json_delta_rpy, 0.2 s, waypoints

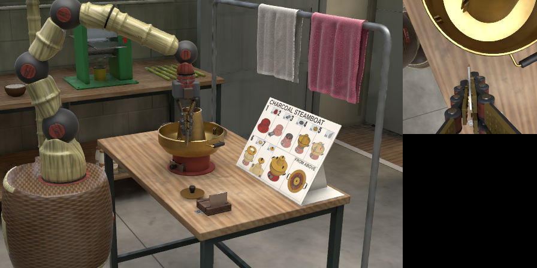R 462 -113 990, 0 0 -100, 100 -6 0, 2. Base. Camera -21 -2004 1620, 26 91 -31, 96 -27 0

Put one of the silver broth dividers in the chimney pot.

{"arm": {"position": {"x": -4.4, "y": 33.2, "z": 7.7}, "rotation": {"roll": 0.5, "pitch": 0.0, "yaw": -16.5}, "grip": 0.00}, "base": {"forward": 0.1, "left": -0.2, "turn_left": 0.0}}
